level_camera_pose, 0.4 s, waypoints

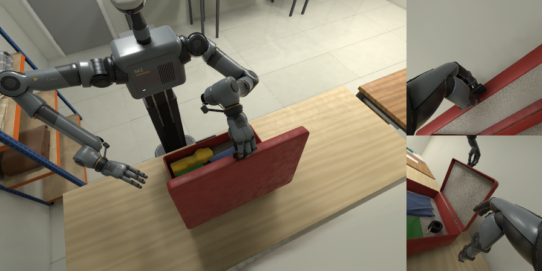R -334 849 318, 49 85 -18, 80 -52 -30, 96, tips 17 -13 121, 29 106 123, 6 107 124, -18 107 121. L 104 647 335, 12 95 -28, -37 30 88, 13, tips 17 -32 123, 25 -62 124, 6 -62 124, -14 -62 121. Base. Camera 1172, -3 85 53, 100 4 0
R416712329549585482580448470096t500500500i500500500m500500500r500500500 L526662334512595472463530588013t500500500i500500500m500500500r500500500 B500500500

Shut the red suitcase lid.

Rt499499500 L525662335512595472463531587013
